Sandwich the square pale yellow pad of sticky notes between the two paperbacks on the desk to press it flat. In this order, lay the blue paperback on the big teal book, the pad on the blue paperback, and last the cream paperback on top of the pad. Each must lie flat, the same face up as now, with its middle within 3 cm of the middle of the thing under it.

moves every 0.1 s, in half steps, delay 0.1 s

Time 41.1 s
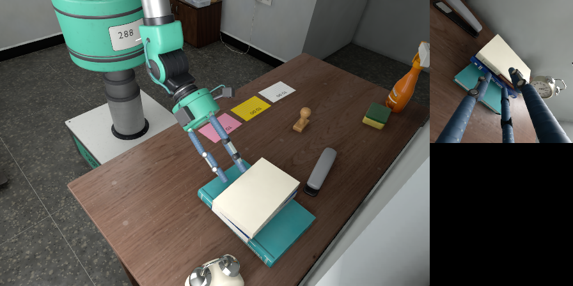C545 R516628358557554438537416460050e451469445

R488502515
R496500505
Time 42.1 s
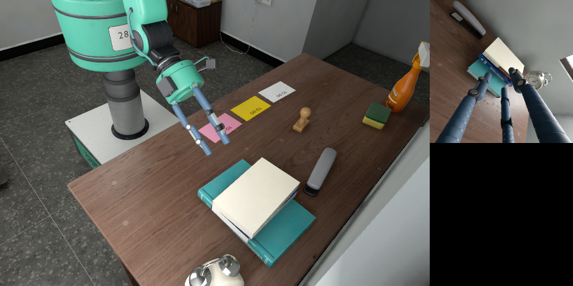C545 R505615371556555438537416460050e442455456

R458456547500500500540
R464464541500500500540
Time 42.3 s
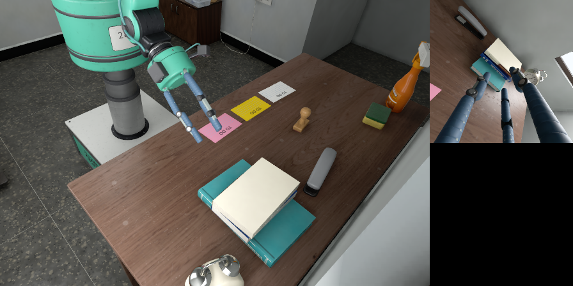C545 R500610376556555438537416460075e439449461

R475474527500500500540
R484484517500500500539
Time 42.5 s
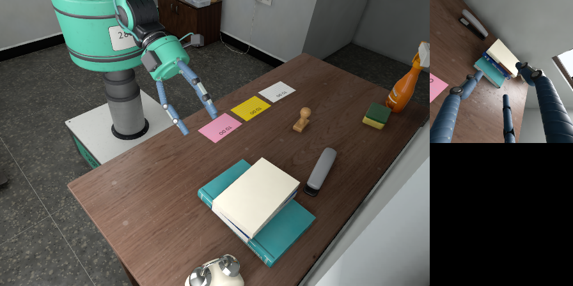C545 R497607379556555438537416460090e436446464

R493492507
hold
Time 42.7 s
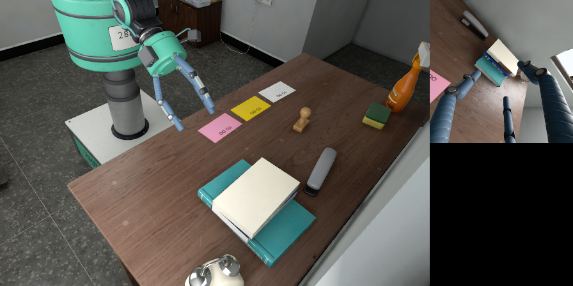C545 R496606380556555438537416460122e435445465

hold
hold
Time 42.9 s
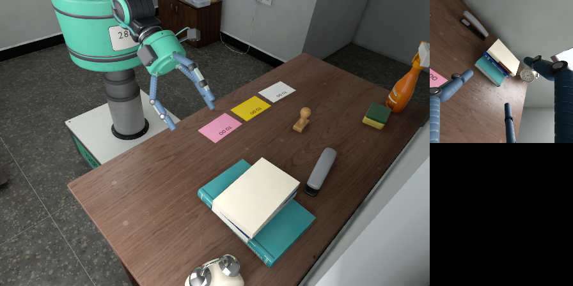C545 R496606380556555438537416460128e435445465

hold
hold
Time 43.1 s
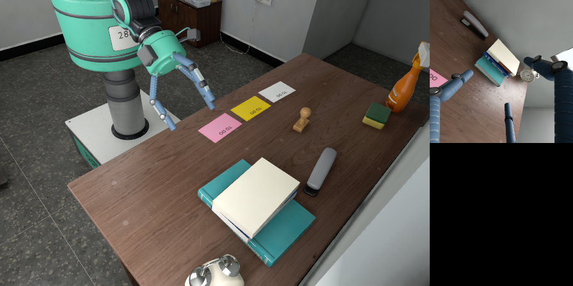C545 R496606380556555438537416460128e435445465

hold
hold
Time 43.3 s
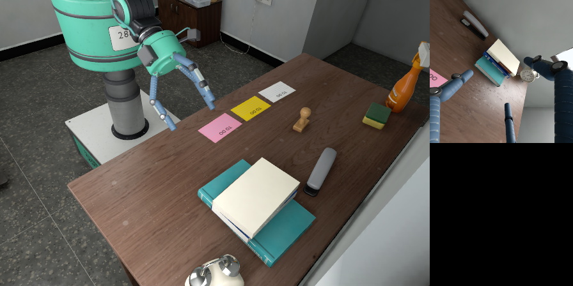C545 R496606380556555438537416460128e435445465

hold
hold
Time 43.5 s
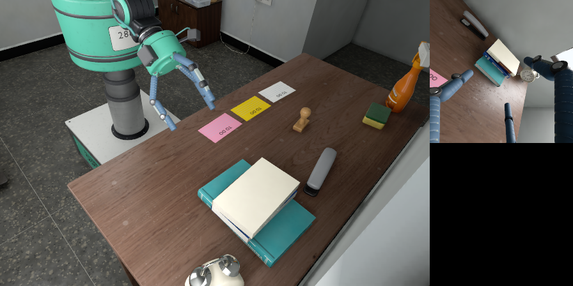C545 R496606380556555438537416460128e435445465

hold
hold
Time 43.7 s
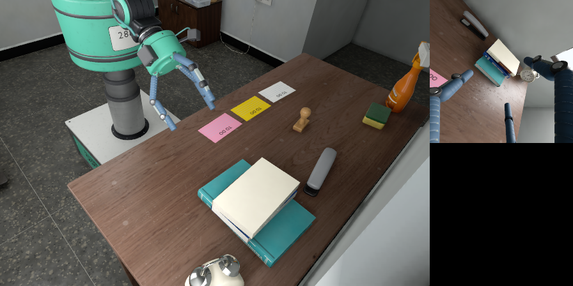C545 R496606380556555438537416460128e435445465

done
